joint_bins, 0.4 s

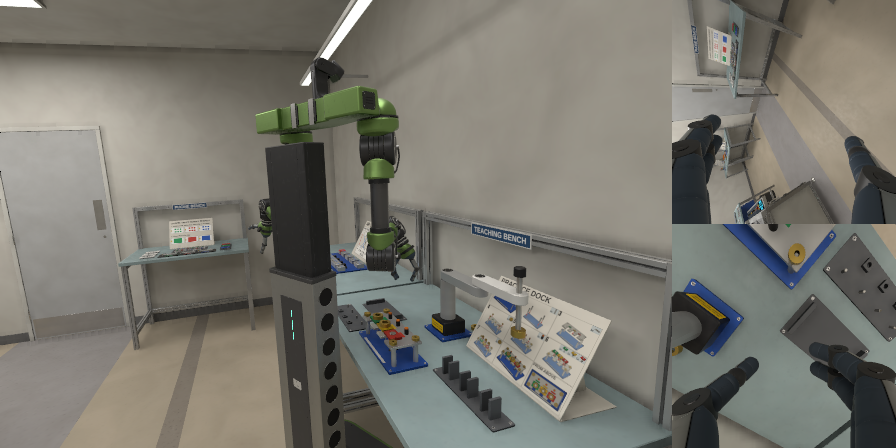R joints -31 -11 115 -39 -111 -88, 361 -121 1029, -3 4 -100, -28 96 5, 54, tips 0 -36 146, 12 35 146, -12 35 147. L joints 88 -12 135 0 -108 0, 93 631 1172, 3 81 -58, -2 -58 -82, 126, tips 0 75 145, 12 -74 147, -12 -74 147. Torso joints 839. Base. Camera -887 -970 1522, 69 70 -16, 70 -71 -6

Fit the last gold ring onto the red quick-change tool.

176 159 81 134 126 166 108 128 128 128 128 128 128 128 128 128 128 128 128 128 128 128 255 128 128 128 128 128 128 128 128 128 128 128 128 128
